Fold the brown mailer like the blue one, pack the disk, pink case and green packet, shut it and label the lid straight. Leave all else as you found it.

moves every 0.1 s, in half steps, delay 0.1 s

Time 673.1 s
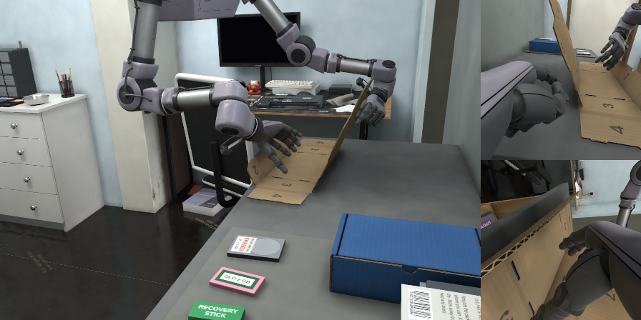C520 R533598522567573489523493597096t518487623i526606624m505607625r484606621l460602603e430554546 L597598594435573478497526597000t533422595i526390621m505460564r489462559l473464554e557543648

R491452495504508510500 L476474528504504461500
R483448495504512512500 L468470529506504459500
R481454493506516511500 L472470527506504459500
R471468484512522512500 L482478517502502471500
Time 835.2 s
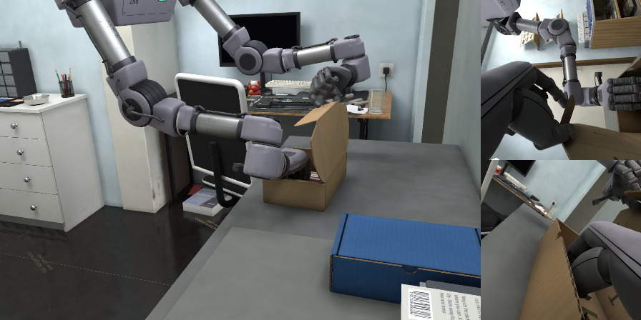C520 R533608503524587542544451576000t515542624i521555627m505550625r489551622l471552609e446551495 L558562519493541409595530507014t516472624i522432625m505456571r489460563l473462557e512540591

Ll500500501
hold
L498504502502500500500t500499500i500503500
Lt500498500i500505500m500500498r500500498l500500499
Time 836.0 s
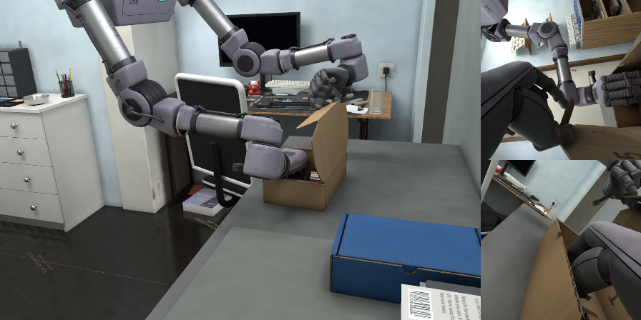C520 R533608503524587542544451576000t515542624i521555627m505550625r489551622l471552609e446551495 L558563518495540409596526506015t515474624i522432625m505457573r489460565l473462559e511540591

Li500499500
L501506508
L510506527t500502500
L520504547
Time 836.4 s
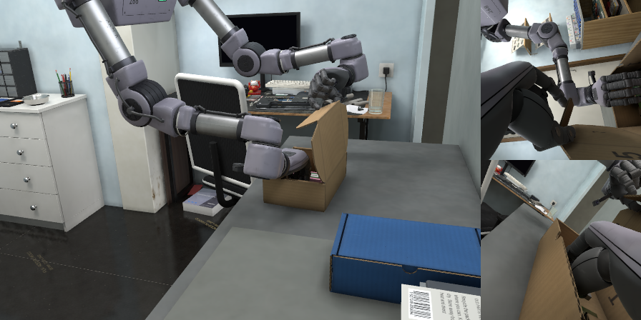C520 R533608503524587542544451576000t515543624i521556627m505550625r489551622l471552609e446551495 L559563521495540409596526506018t515476624i523429626m505456574r489460566l473462560e512540592

L528504558i500502500
L527504556503498504500i500503500
L526504538509488521500t500499500
L526504522518478540500
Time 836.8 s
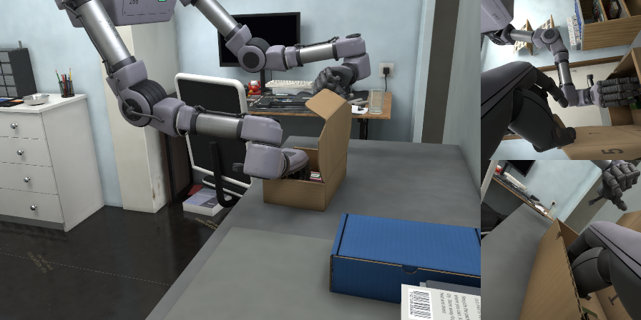C520 R533608503524587542544451576000t515543624i521555627m505550625r489551622l471552609e446551495 L565564531495543410594532510017t515476624i522431626m505456574r489460566l473462560e516537599

L526506512522474549500
L526506510520474549500
L526506508520474551500
L525506506522472551500
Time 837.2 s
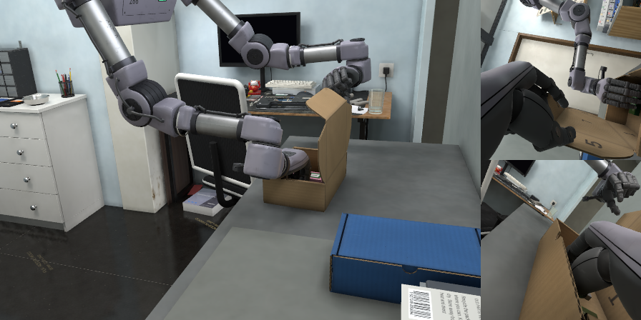C520 R533608503524587542544451576000t515543624i521555627m505550625r489551622l471552609e446551495 L570565533494554416572560534016t515475624i522432626m505456574r489460566l473462560e519534601

L527506506522472551500
L528508508522472551500
L528506508522472551500
L527506506522472551500
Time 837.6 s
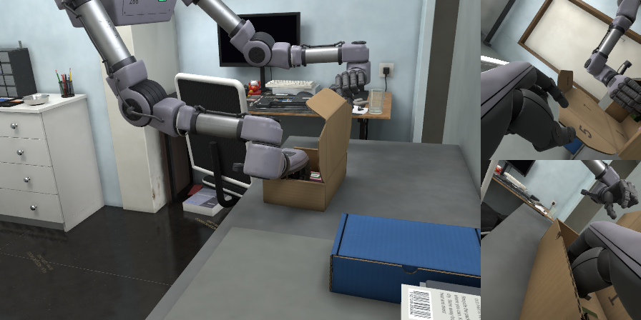C520 R533608503524587542544451576000t515543624i521555627m505550625r489551622l471552609e446551495 L576567534487564424537574556016t515475624i522432626m505456574r489460566l473462560e520534602

L527508506522472551500
L528508508522472551500
L528510508522472551500
L528510508520472551500
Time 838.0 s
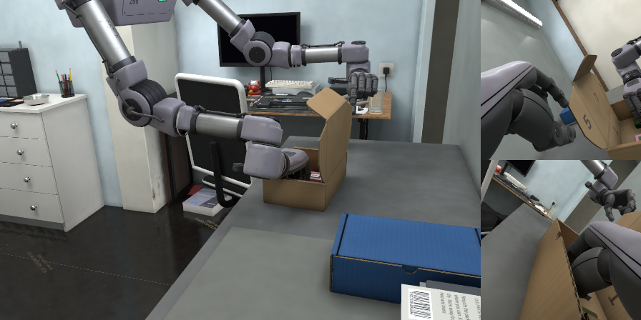C520 R533608503524587542544451576000t515543624i521555627m505550625r489551622l471552609e446551495 L582568535476569432495570572016t515475624i522431626m505456574r489460566l473462560e520534603

L530508507520472551500
L530508507522474551500
L530508507522474551500
L530510507522472551500
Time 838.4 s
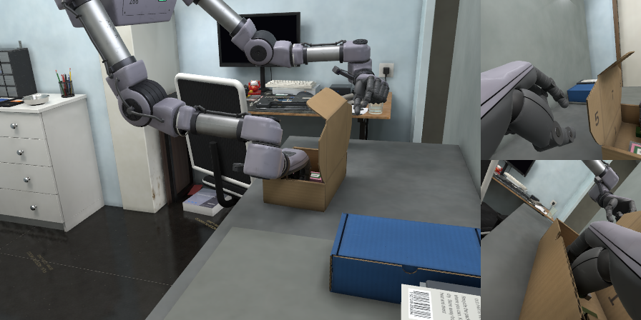C520 R533608503524587542544451576000t515543624i521555627m505550625r489551622l471552609e446551495 L589570537461566436453544576016t515475624i522431626m505456574r489460566l473462560e521532602

L528510508522472549500
L528510508522472551500
L528510508522474551500
L526510508522476547500
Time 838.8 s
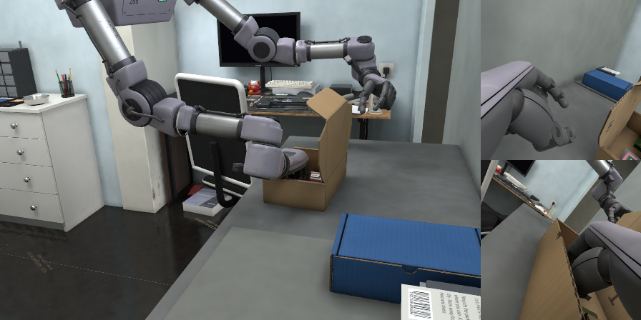C520 R533608503524587542544451576000t515543624i521555627m505550625r489551622l471552609e446551495 L594572538450560438429513570016t515475624i522431626m505456574r489460566l473462560e524529599

L515506506515484528500
hold
hold
L498500502500500500500
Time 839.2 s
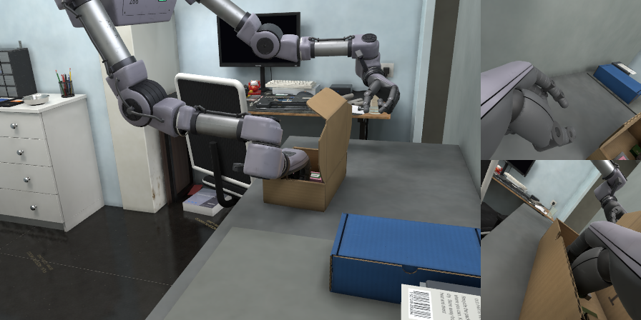C520 R533608503524587542544451576000t515543624i521555627m505550625r489551622l471552609e446551495 L596572538447557438424500565016t515475624i522431626m505456574r489460566l473462560e526527597

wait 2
Lt500504501i500494501m500500504r500500501
Lt500515502i501484502m500497520r500502513l501502505
Lt500527501i503471501m500475542r500493537l500500526
Lt500528498i503472497m500452542r497456552l496475546
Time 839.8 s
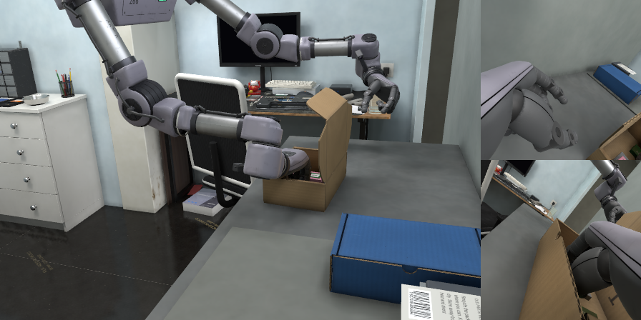C520 R533608503524587542544451576000t515543624i521555627m505550625r489551622l471552609e446551495 L596572538447557438424500565044t515491627i524413628m505451600r489462584l474465570e526527597

Lt500521496i502482496m500444526r495439539l489444539
Lm500469509r496451515l488443515
Lm500482500r498478500l493467497
Lm500493499r499488498l497488495
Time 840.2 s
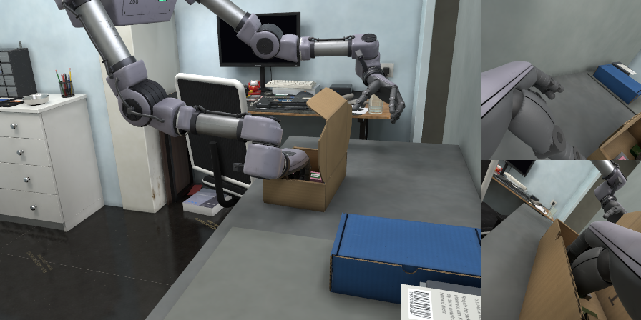C520 R533608503524587542544451576000t515543624i521555627m505550625r489551622l471552609e446551495 L596572538447557438424500565096t515511623i525399626m505399626r485401623l462406607e526527597

Lt500501500l498493497
Ll499494497
hold
hold
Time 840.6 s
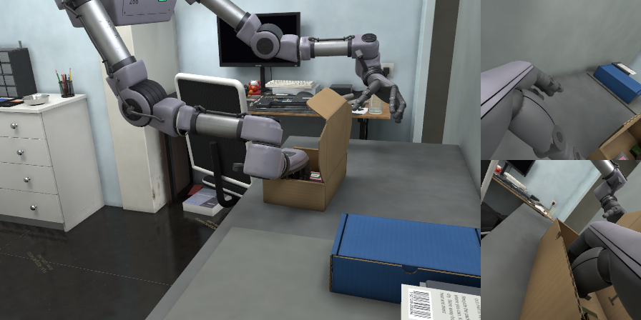C520 R533608503524587542544451576000t515543624i521555627m505550625r489551622l471552609e446551495 L596572538447557438424500565096t515512623i525399626m505394625r484394622l460398603e526527597

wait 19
L500504500t500492502i500500499m500503500r500503500l500502501
L499508496t500489502i500503500m500507500r501507500l501505502
L499508494t500487501i499506499m500509500r501509500l501507503
L497508494t500489500i500505498m500510500r501510500l501505503
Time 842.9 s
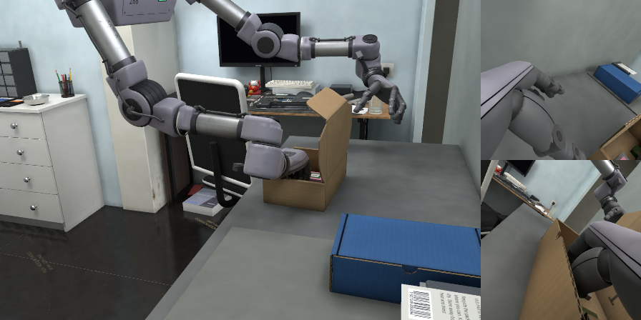C520 R533608503524587542544451576000t515543624i521555627m505550625r489551622l471552609e446551495 L596573537447557438424500565083t515501625i525405627m505401625r485401622l461404606e526526596

L499508494t500491499m500510500r501510500l501505503
L499508496t500491500i500504499m500511500r501510500l501506503
L499508496t500490500i499507500m500511500r501510500l502508502
L497508496t500495500i499510500m500511500r501510500l502508501
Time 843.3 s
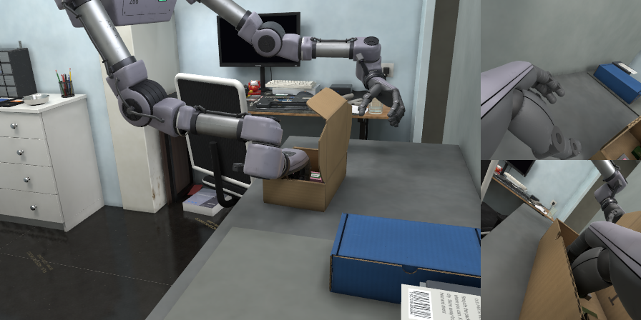C520 R533608503524587542544451576000t515543624i521555627m505550625r489551622l471552609e446551495 L596575536447557438424500565061t515489625i524412625m505415625r486414622l463412609e527525595

L497508494t500497500i499510500m500505500r500505500l502508500
L499508496t500497500i500505500m500505500r500505500
L499508496i500504500r500504500l501505500
L499508496t500499500i500501500m500501500
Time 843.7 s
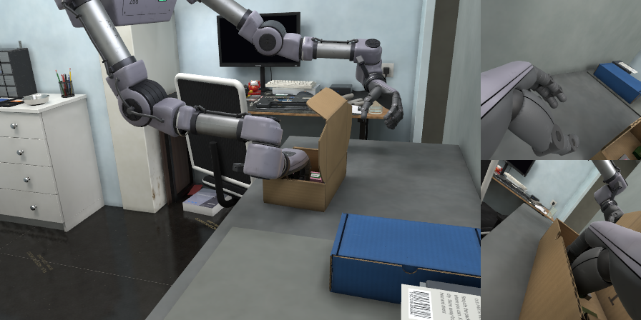C520 R533608503524587542544451576000t515543624i521555627m505550625r489551622l471552609e446551495 L596576534447557438424500565048t515485625i523421625m505422625r486422622l465420609e528524593

L499508494t501489498i499507499m500503499
L497508494t500500499i500501500m500501500
L497508492t500493499i500504500m500503500
L494510489t499504501i500498501m500499501
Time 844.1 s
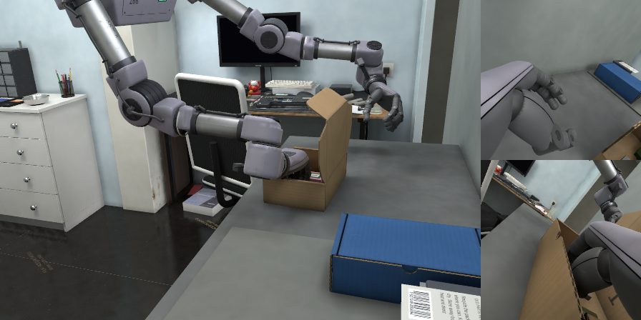C520 R533608503524587542544451576000t515543624i521555627m505550625r489551622l471552609e446551495 L596578532447557438424500565040t515480623i523425625m505424625r487423622l465422609e529523591

L484510476m500499500
L472512464i500498500
L466512455
L468510454
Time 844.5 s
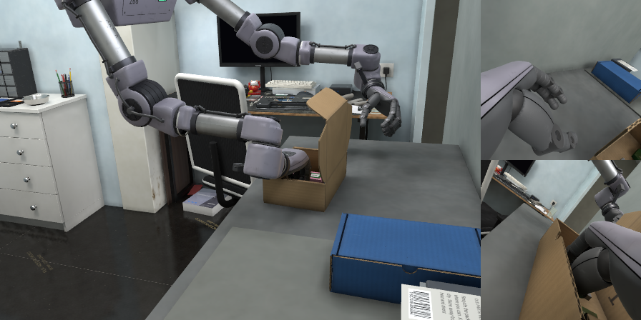C520 R533608503524587542544451576000t515543624i521555627m505550625r489551622l471552609e446551495 L591580525447558438424500565044t515483624i523424625m505424625r487423622l465422609e524528588

L478508473
L491504493
hold
hold
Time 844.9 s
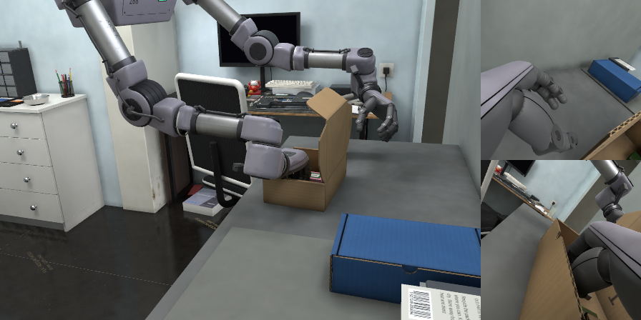C520 R533608503524587542544451576000t515543624i521556627m505550625r489551622l471552609e446551495 L588581521447558438424500565044t515483624i523423625m505423625r487423622l465422609e521531587

L498502502
hold
L487502508
L465502520
L446504529
L439502526
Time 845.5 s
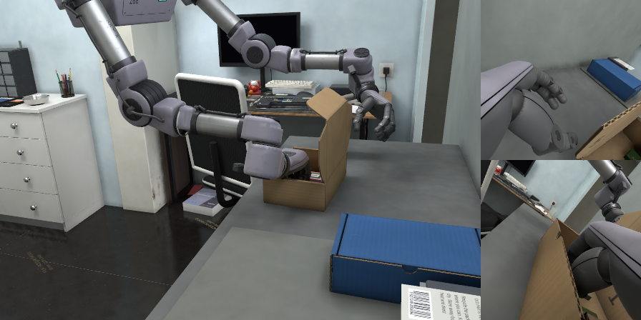C520 R533608503524587542544451576000t515543624i521556627m505550625r489551622l471552609e446551495 L584581523447558438424500565044t515483624i523423625m505423625r487423622l465422609e513539592

L442500515
L447500500t501503500
L456502481t502506500
L464502463t502507501
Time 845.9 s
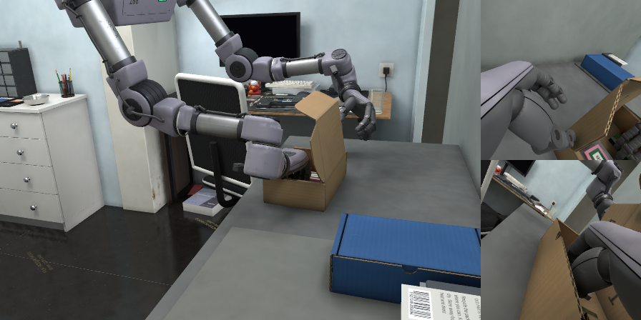C520 R533608503524587542544451576000t515543624i521555627m505550625r489551622l471552609e446551495 L573581525447558438424500565041t513479624i523423625m505423625r487423622l465422609e502546595

L476502449t503506501
L487502441
L497500442t501496500i500503500m500503500r500504500l501503500
L504498449t500498500i500505500m500505500r500505500l501505500
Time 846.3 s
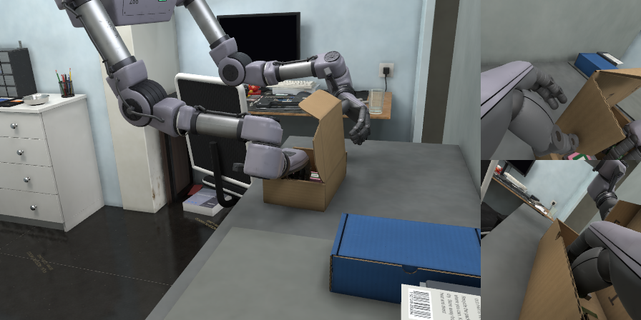C520 R533608503524587542544451576000t515543624i521555627m505550625r489551622l471552609e446551495 L569581514447558438424500565048t515486625i523424625m505424625r487423622l466422609e500546587

L505500465t500499500r500505500l501505500
L499500484i500505500m500505500r500505500l501505500
Li500505500m500505500r500505500l501505500
L494502503i500505500m500505500r500505500l501505500
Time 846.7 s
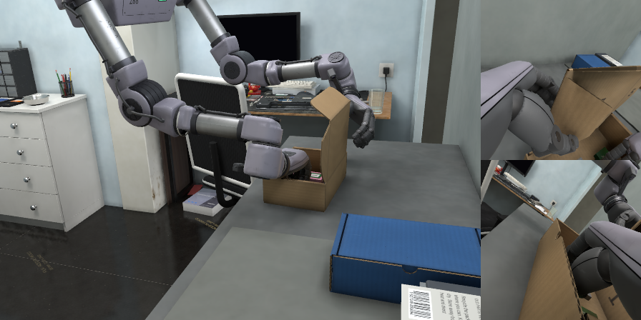C520 R533608503524587542544451576000t515543624i521555627m505550625r489551622l471552609e446551495 L569580508447557438424500565042t514487625i523430625m505430625r487430622l467429609e501545583

Li500505500m500505500r500505500l501505500
L494502503i500505500m500505500r500505500l501505500
L494500503i500505500m500505500r500505500l501505500
L494500503i500505500m500505500r500505500l501505500
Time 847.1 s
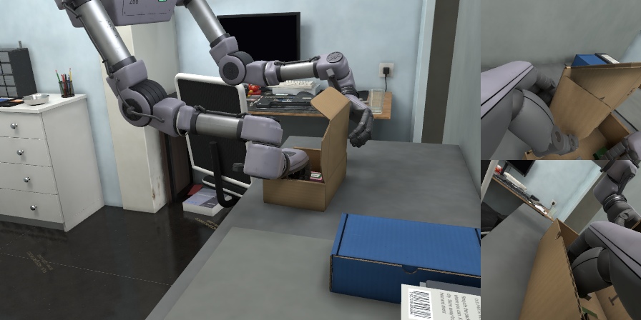C520 R533608503524587542544451576000t515543624i521555627m505550625r489551622l471552609e446551495 L569581509447558438424500565035t514486625i522436625m505437625r488437622l468436609e500546584

L494500503i500505500m500505500r500505500l501505500
L494502503i500505500m500505500r500505500l501505500
L494502503i500505500m500505500r500505500l501505500
L494502503i500501500m500505500r500505500l501505500
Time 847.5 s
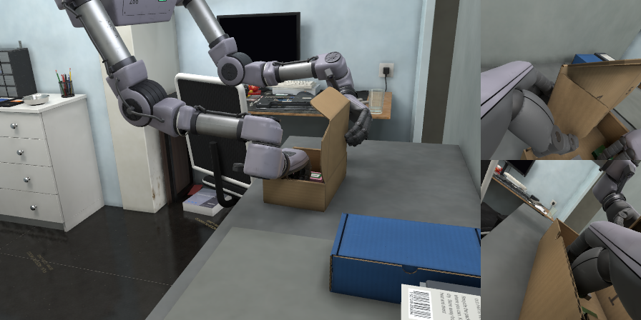C520 R533608503524587542544451576000t515543624i521555627m505550625r489551622l471552609e446551495 L568580509447558438424500565029t514486625i521442626m505443625r488443622l470442609e499546584

L494502503m500505500r500506500l501505500
Lt501489499i500504498m500501499l501504500
Lt502478497i499510497m500503498r500503500
Lt503469493i499514495m500506496r500504498
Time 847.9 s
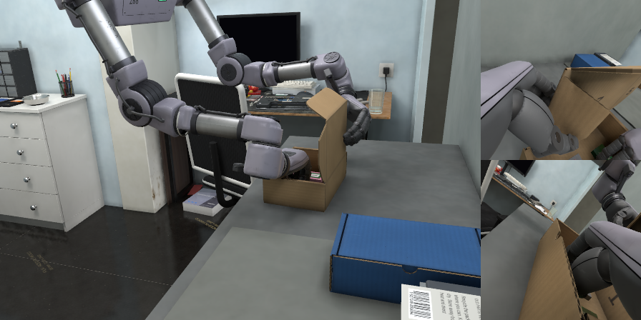C520 R533608503524587542544451576000t515543624i521556627m505550625r489551622l471552609e446551495 L567580509447558438424500565024t514483624i521443625m505445625r489449622l471448610e499546584

Lt503472492i499516493m500508495r500506497
Lt502479493i499515494m500509496r500506497l500501500
L499500506t501486496i499514495m500508498r500504498l501503500
Lt501484495i499515495m500508498
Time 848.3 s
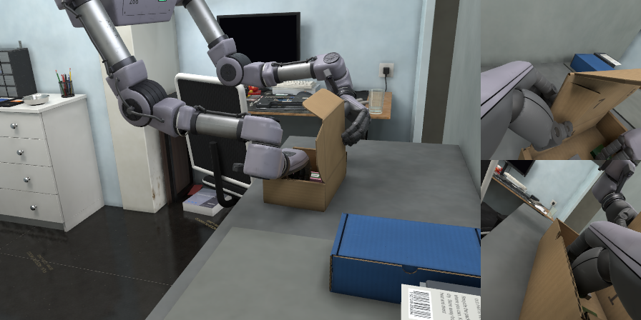C520 R533608503524587542544451576000t515543624i521556627m505550625r489551622l471552609e446551495 L567580509447557437424500565004t515468623i521449624m505450624r489452620l471449610e499546584

Lt502481494i499515494m500508497r500504498
Lt502477493i499518493m500511496
Lt502477492r500503499
hold
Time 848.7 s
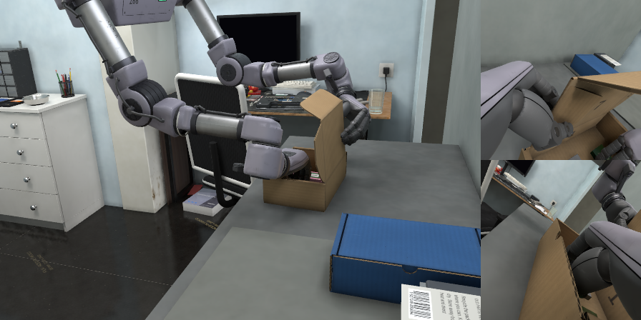C520 R533608503524587542544451576000t515543624i521556627m505550625r489551622l471552609e446551495 L567580509447557437424500565003t514470624i521451625m505452625r489453620l472451610e499547584

hold
hold
L497502509t501487496i499508496m500505497r500501500
L496504511t500499500i500499500m500501500r500499500
L494504515t500501500m500499500l500499500
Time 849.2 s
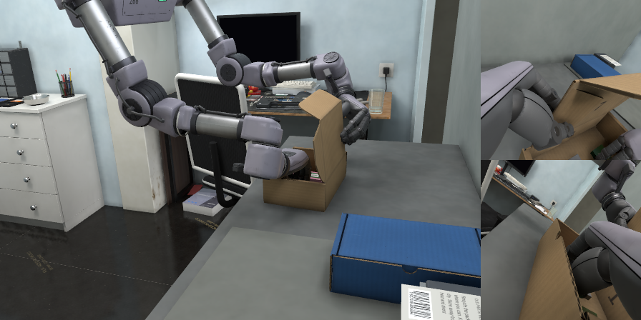C520 R533608503524587542544451576000t515543624i521556627m505550625r489551622l471552609e446551495 L567580509447557437424500565005t514471624i521450625m505451626r489453620l472451610e498547584

L495504517
L495504517t500501500i500501500m500500499r500500499l500498500
L496504515i500501500r500500499l500498500
L497506517t500502499i500498500m500497499r500496500l499496500
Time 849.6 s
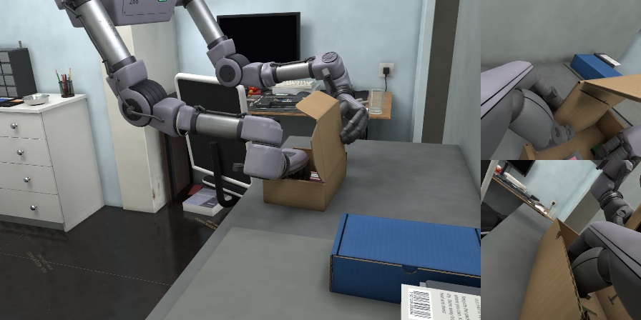C520 R533608503524587542544451576000t516543624i521556627m505550625r489551622l471552609e446551495 L566580511447557437424501565013t514475625i521447627m505447627r489449621l471450609e498547586

L495506517t501504499i500497497m500494496r499491500l497486501
L495506517t501507499i501488497m500484497r499486500l497485501
L497504517t501509500i502481496m500485498r498483500l497485500
L507500529t501512500i502478496m500485501r499485500
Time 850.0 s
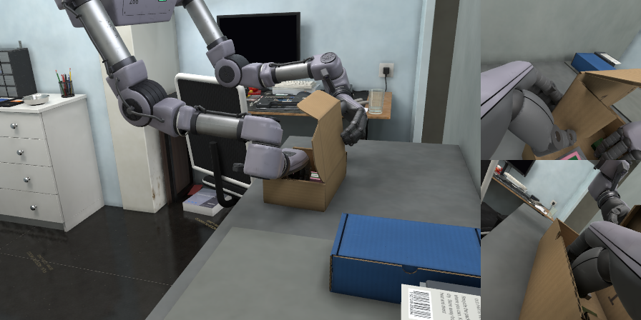C520 R533608503524587542544451576000t515543624i521556627m505550625r489551622l471552609e446551495 L566581514447557438424500565035t515483624i522433624m505432624r488434621l468434610e497548588

L517500544t501513500i502480498m500490501r499489500l498489499
L524498551t500507500i501493501m500492501r499491500l498490499
L525498553t500501501i500501503l498492500
L525498553t500497501i499505503l499496500
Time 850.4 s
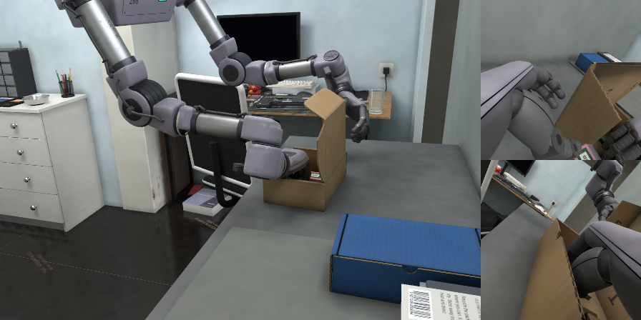C520 R533608503524587542544451576000t515543624i521556627m505550625r489551622l471552609e446551495 L571580523447558438424500565059t515493624i524418624m505421625r486421621l465421609e501547595

L527496556t500496500
L532492560t500496500
L531490556
L520492537t499497500
